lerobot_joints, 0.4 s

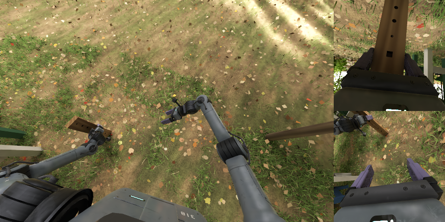R joints 45 3 -52 43 -76 0 -146, 447 86 369, -31 72 -62, 86 -6 -50, 94. L joints -24 58 -36 88 28 -58 106, 239 612 250, 25 70 -67, -94 34 0, 82. Torso joints 21. Base. Head 15 69. Camera 214 14 1128, 35 9 -93, 26 -97 0
{"right_j1.pos": 45.3, "right_j2.pos": 3.2, "right_j3.pos": -51.8, "right_j4.pos": 43.2, "right_j5.pos": -76.0, "right_j6.pos": -0.1, "right_j7.pos": -146.4, "right_grip.pos": 100, "left_j1.pos": -24.2, "left_j2.pos": 58.0, "left_j3.pos": -36.5, "left_j4.pos": 87.8, "left_j5.pos": 28.0, "left_j6.pos": -57.7, "left_j7.pos": 106.5, "left_grip.pos": 87, "t1.pos": 20.7, "forward.pos": 0.0, "left.pos": 0.0, "turn_left.pos": 0.0, "pan.pos": 15.0, "tilt.pos": 68.8}

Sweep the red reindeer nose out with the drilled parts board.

{"right_j1.pos": 45.3, "right_j2.pos": 3.1, "right_j3.pos": -51.8, "right_j4.pos": 43.1, "right_j5.pos": -76.0, "right_j6.pos": 0.0, "right_j7.pos": -146.4, "right_grip.pos": 100, "left_j1.pos": -23.9, "left_j2.pos": 57.9, "left_j3.pos": -37.9, "left_j4.pos": 88.8, "left_j5.pos": 30.2, "left_j6.pos": -58.8, "left_j7.pos": 105.2, "left_grip.pos": 77, "t1.pos": 20.8, "forward.pos": -0.1, "left.pos": 0.1, "turn_left.pos": 0.0, "pan.pos": 15.0, "tilt.pos": 68.8}
